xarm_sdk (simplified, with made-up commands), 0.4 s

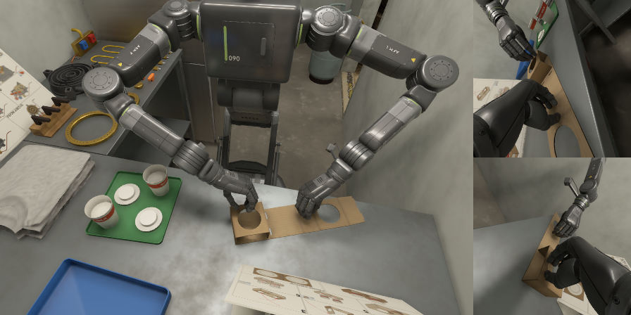R 451 37 71, 30 19 -93, -32 94 9, 16, tips 15 31 124, 21 62 126, 4 62 125, -13 63 122, -28 65 109. L 411 244 19, 36 3 -93, -31 95 -9, 16, tips 16 -32 125, 21 -63 126, 4 -62 125, -12 -63 122, -28 -65 109. Base. Camera 851 85 763, -64 -10 -76, -15 99 0
right.set_servo_cartesian([451.1, 37.0, 71.1, 174.6, 20.3, -163.2])
right.set_gripper_position(138)
right.move_thumb(14.6, 31.5, 124.1)
right.move_index(21.0, 62.2, 125.6)
right.move_middle(3.9, 62.1, 125.2)
right.move_ring(-12.6, 62.7, 121.6)
right.move_little(-27.6, 64.8, 109.2)
left.set_servo_cartesian([411.0, 244.4, 19.2, -174.7, 20.3, -160.1])
left.set_gripper_position(139)
left.move_thumb(15.5, -31.6, 124.5)
left.move_index(20.9, -62.5, 126.0)
left.move_middle(4.1, -61.9, 125.1)
left.move_ring(-12.5, -62.7, 121.8)
left.move_little(-27.7, -64.8, 109.4)
base.move(0.0, 0.0, 0.0)

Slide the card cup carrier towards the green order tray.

right.set_servo_cartesian([451.6, 35.1, 69.7, 174.7, 19.9, -163.2])
right.set_gripper_position(203)
right.move_thumb(18.6, 24.2, 126.0)
right.move_index(21.0, 62.4, 125.7)
right.move_middle(4.0, 61.7, 125.5)
right.move_ring(-12.6, 63.0, 121.7)
right.move_little(-27.6, 64.6, 109.1)
left.set_servo_cartesian([410.2, 245.5, 25.6, -174.7, 19.3, -160.1])
left.set_gripper_position(126)
left.move_thumb(19.1, -33.9, 124.3)
left.move_index(21.9, -63.5, 125.0)
left.move_middle(4.1, -62.1, 125.2)
